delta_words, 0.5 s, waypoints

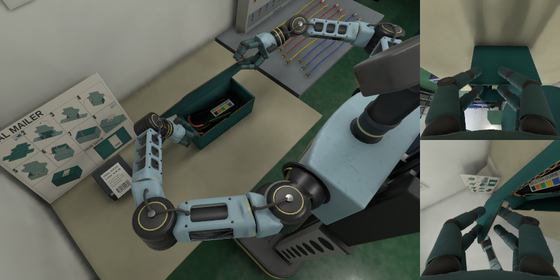R 103 647 671, -86 35 -38, 45 86 -23, 16, tips 19 -15 131, 19 17 132, -19 14 131, -19 -21 133. L -89 809 469, 44 82 37, -64 0 77, 25, tips 19 20 131, 19 -21 131, -19 -20 131, -19 21 131. Base. Camera 1722, -1 88 48, 100 1 0

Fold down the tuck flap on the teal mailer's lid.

R right 2 down 31 near 5 tipaway 36 ccw 15 tipleft 16 close 4t500500500i500496499m500500500r500514497 L right 1 down 3 away 1 tipnear 1 close 1t500500500i500500500m500498501r500500501 B500500500
